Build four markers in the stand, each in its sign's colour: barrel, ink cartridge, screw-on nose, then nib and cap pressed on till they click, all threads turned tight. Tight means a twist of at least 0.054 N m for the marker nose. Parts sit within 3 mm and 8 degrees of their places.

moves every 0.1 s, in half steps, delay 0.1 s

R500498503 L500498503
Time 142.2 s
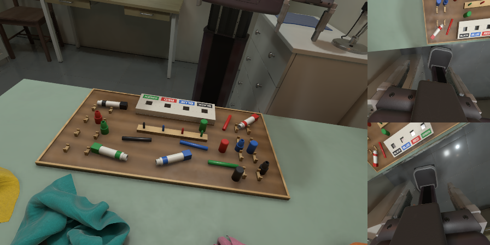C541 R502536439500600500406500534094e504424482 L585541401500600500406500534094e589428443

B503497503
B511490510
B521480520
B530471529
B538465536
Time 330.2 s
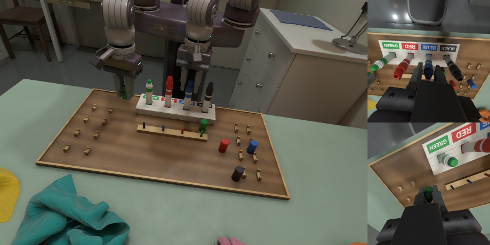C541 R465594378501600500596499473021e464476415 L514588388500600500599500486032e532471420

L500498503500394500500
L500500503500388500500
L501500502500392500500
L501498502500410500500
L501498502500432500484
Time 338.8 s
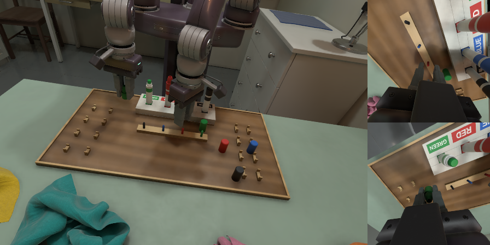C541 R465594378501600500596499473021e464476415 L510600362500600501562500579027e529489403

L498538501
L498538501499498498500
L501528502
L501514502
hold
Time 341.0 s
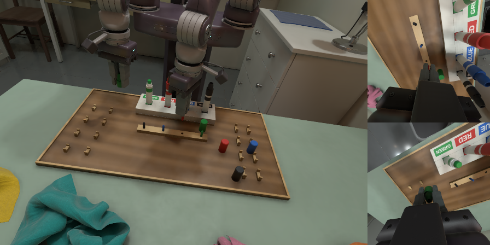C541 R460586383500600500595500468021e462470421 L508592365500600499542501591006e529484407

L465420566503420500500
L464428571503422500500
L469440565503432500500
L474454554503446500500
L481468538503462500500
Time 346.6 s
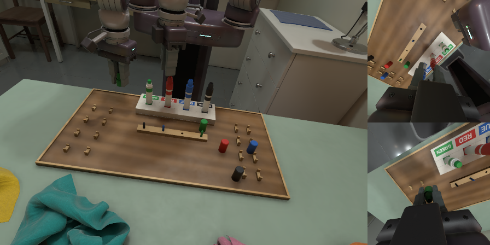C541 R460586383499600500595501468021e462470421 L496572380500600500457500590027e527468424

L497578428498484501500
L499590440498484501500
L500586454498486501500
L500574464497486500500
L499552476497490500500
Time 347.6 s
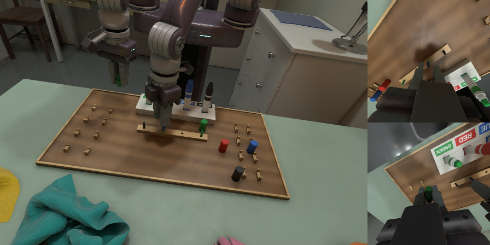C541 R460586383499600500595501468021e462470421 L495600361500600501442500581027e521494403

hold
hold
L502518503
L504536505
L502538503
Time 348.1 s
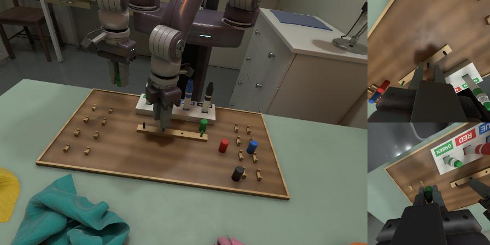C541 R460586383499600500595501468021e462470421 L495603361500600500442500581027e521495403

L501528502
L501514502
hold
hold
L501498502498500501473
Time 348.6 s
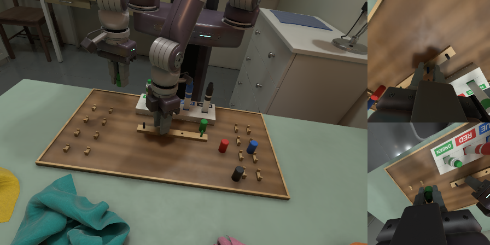C541 R460586383499600500595501468021e462470421 L495609361500600500442500581027e520499402

hold
L501498502500500500500
hold
hold
hold
L501476502
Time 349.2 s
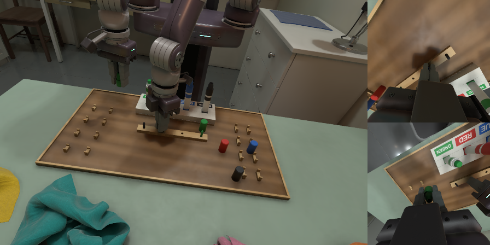C541 R460586383499600500595501468021e462470421 L495609361500600500442500581006e520499402

L502450503500498500500
L508422514500488500500
L515404526500478500500
L522396538502468499500
L530398551502460499500
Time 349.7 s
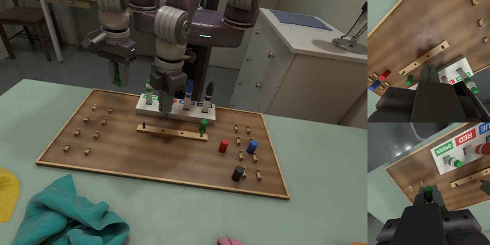C541 R460586383500600500595501468021e462470421 L497590364499600499433500574006e523486407

L538410564503456500500
L542424573504458499500
L542446573503464498500
L539468566502470499500
L530484551503478500500
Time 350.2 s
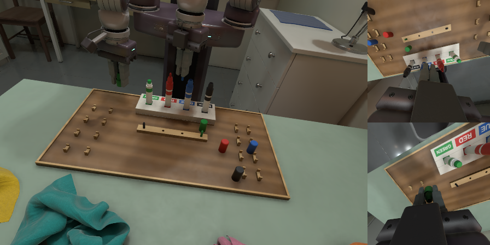C541 R460586383499600500595501468021e462470421 L507570382500600499410500544006e533465424

L519494531503486500500
L510498515502492499500
hold
hold
hold
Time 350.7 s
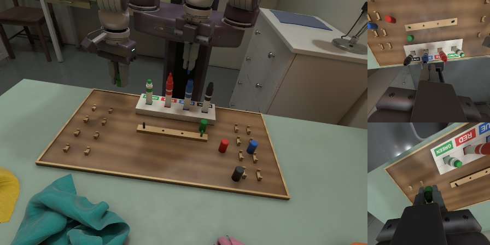C541 R460586383499600500595501468021e462470421 L511569387500600500407500536006e537462429

hold
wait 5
L510510497
L519522495
L515526496
L506524501
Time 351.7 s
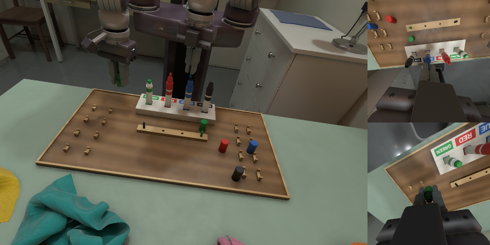C541 R460586383499600500595501468021e462470421 L513572386500600500407500536006e537463428

L501512502
L500502503
hold
hold
hold
L501512502
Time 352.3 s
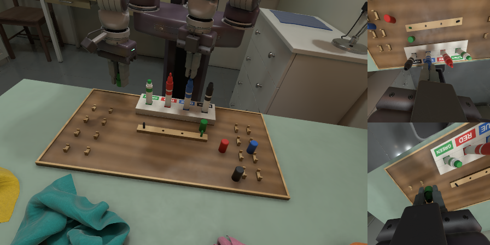C541 R460586383499600500595501468021e462470421 L513575386500600500407500536006e536464426

L501526502
L501528502
L500522503
L501516504
hold
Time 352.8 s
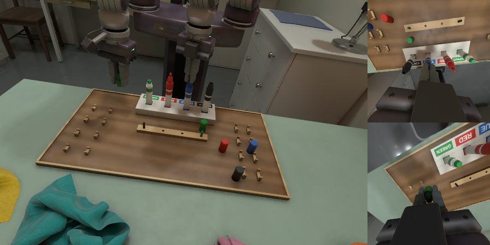C541 R460586383499600500595501468021e462470421 L513579386500600500407500536006e535466424

L501506502
L501496502
L501488502
L500482503
L501484504
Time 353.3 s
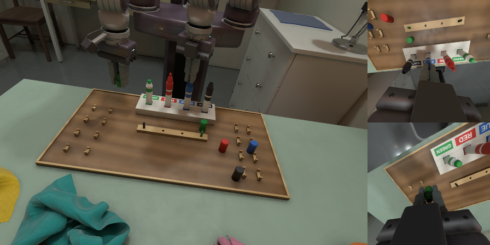C541 R460586383499600500595501468021e462470421 L513579386500600500407500536006e535466424

hold
hold
hold
hold
hold
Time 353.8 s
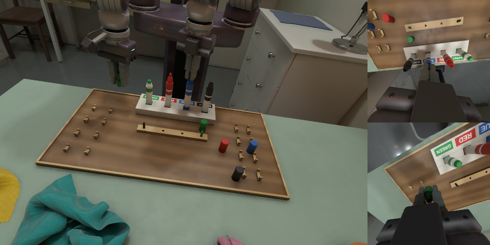C541 R460586383499600500595501468021e462470421 L513577387500600500407500536006e536465425

R495498517500502500500 L501508502
R489498531500504500500 L502516499
R485498540500506500500 L500512500
R485498542500508500500
R486498534500506500500
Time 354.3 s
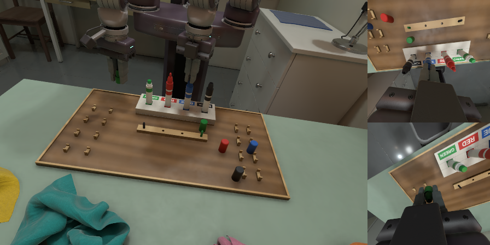C541 R458586388500600500594500466021e460468424 L513579386500600500407500536006e535467424

R492500522
R497500510
R501498504
hold
hold
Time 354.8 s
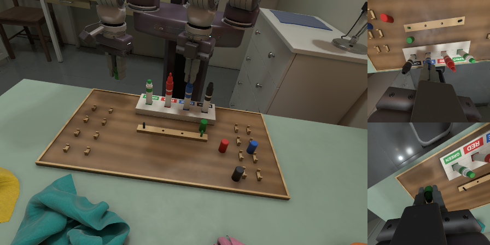C541 R456586393500600500593500463021e459467426 L513579386500600500407500536006e535467424

L501500502500500500514
hold
R501498502500502500500
hold
L501496502
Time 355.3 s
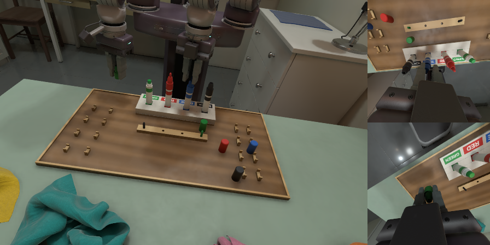C541 R456586393500600500593500462021e459467426 L513579386500600500407500536020e535467424

L497478500498502501500
L489460493498504501500
L465464474500510500500
L436482454500520500507
L419518442500528500500
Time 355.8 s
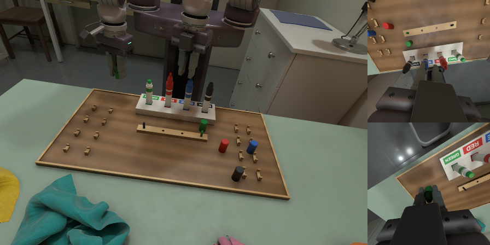C541 R456586394500600500593500462021e459467426 L508573382500600500409500541020e534465425

L416550439500532500500
L421574442500534500500
L429584449498534501500
L442584459497530502500
L454574467497526502500
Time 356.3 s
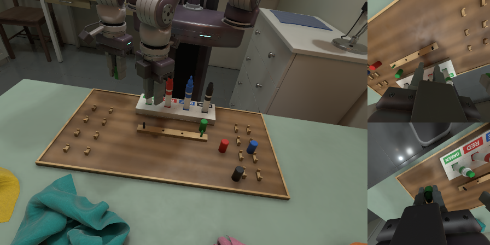C541 R456586393500600500593500462021e459467426 L486590366501600501425500567027e519485410

L469554476497518502500
L482534486498512501500
R501498502 L492514493
hold
hold
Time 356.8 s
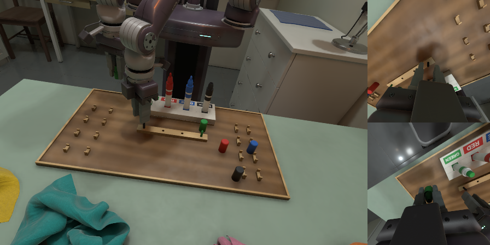C541 R456586393500600500593500462021e459467426 L480600361501600501434500576027e513499405

hold
hold
L502518503500500503500
L502538503
L504538502
L503528500498500501500
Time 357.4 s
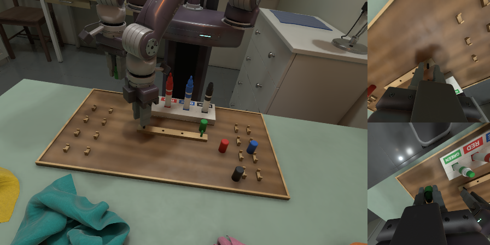C541 R456586393500600500593500462021e459467426 L480605362499600500434499575027e513502404

L501514502
hold
hold
L501498502500500500473
hold
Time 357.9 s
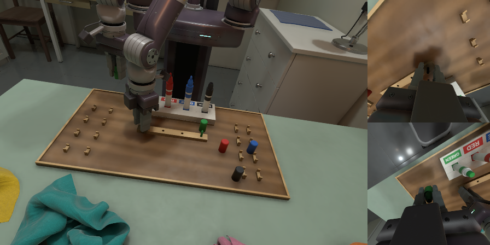C541 R456586393500600500593500462021e459467426 L480609362499600500434500575027e512505404

hold
hold
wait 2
L501474502
L505446503
L523420513500494500500
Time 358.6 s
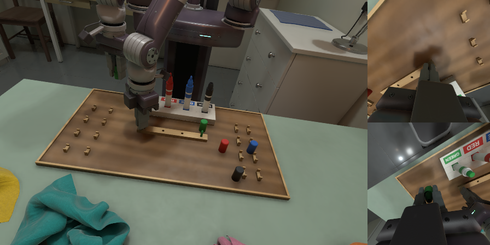C541 R456586393500600500593500462021e459467426 L480607362499600500434499575006e512503404

L543406522500486500500
L562404533502478499500
L575408540502474499500
L584420546503472498500
L592432550503472498500
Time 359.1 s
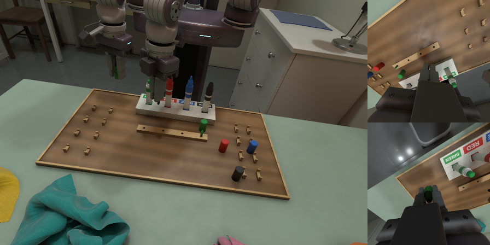C541 R456586393500600500593500462021e459467426 L492583368498600498424500565006e523480413

L600446553503472498500
L603460557503472498500
L598474553502474499500
L584486546500478497500
L559494533502486496500
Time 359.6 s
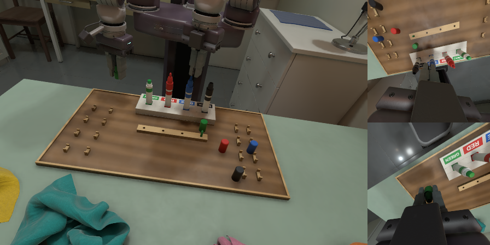C541 R456586393500600500593500462021e459467426 L518570381498600499410499543006e540462427

L536496520503492498500
L517498509502494499500
hold
L501500504
hold
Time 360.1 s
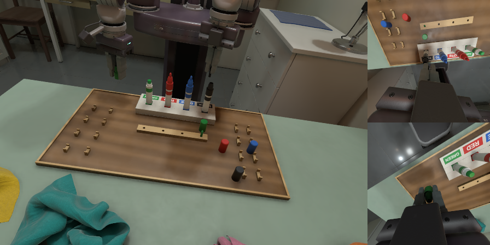C541 R456586393500600500593500462021e459467426 L527569386500600500407500536006e544460430

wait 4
L501498502
hold
hold
L510510497
L519522495
L513526497
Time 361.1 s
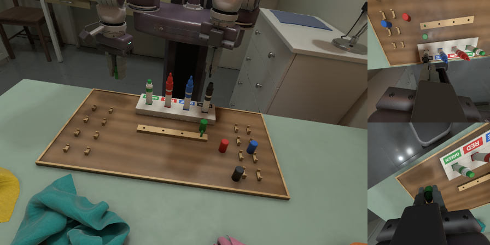C541 R456586393500600500593500462021e459467426 L528570386500600500407500536006e545460430

L504522499
L501512502
hold
hold
hold
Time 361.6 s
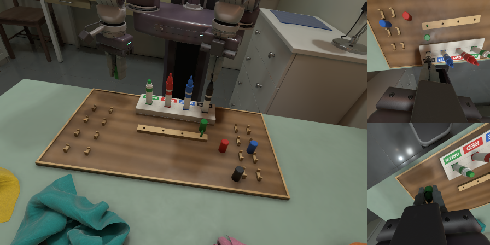C541 R456586393500600500593500462021e459467426 L530575385500600500407500536006e544462427

hold
L498514501
L500526503
L501526502
L501522502
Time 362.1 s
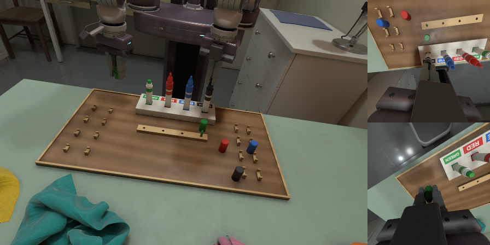C541 R456586393500600500593500462021e459467426 L529579385500600500407500536006e544464425

L501516504
hold
L502506503
L502498503
L502488503
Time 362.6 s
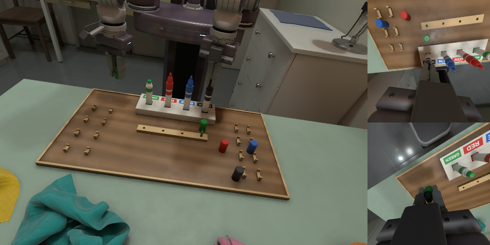C541 R456586393500600500593500462021e459467426 L529579385500600500407500536006e543465424

L501482504
L501486504
hold
hold
hold
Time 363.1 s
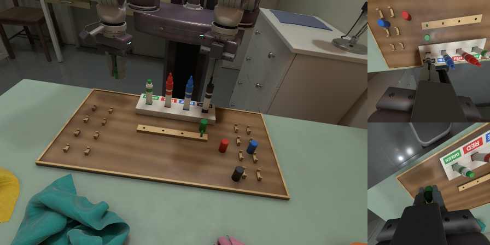C541 R456586393500600500593500462021e459467426 L530577386500600500407500536006e544463426

hold
hold
L500506503
L500516500
L500512500
L501502502500500500514
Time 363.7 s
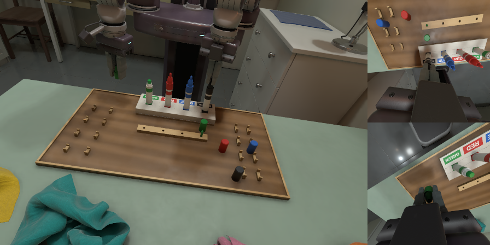C541 R456586393500600500593500462021e459467426 L529579385500600500407500536006e543464424

hold
hold
hold
R503498500500498500500 L498496501
R517494499504492499500 L500482500
R536490497510484500500 L500470497500502500500
